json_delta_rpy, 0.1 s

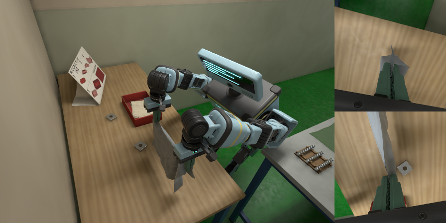R 621 -50 1076, 0 -1 -100, 99 -11 0, 3. L 657 235 1075, 0 8 -100, 99 -10 -1, 3. Base. Camera 993 531 1688, -46 -62 -63, -83 55 6

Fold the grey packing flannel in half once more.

{"right": {"grip": 0.00}, "left": {"position": {"x": 0.1, "y": -1.3, "z": 0.5}, "rotation": {"roll": 1.3, "pitch": -0.3, "yaw": 0.5}, "grip": 0.00}}
